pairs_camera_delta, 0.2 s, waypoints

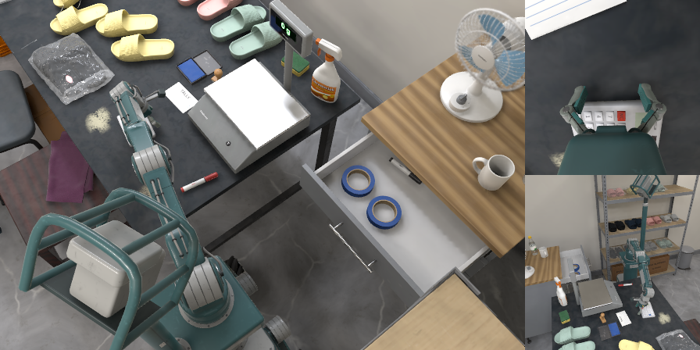R -393 -210 1881, 34 28 90, 44 79 -41, 70. Camera 1580, -1 -46 -89

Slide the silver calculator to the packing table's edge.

position x=-1 y=+2 z=+4
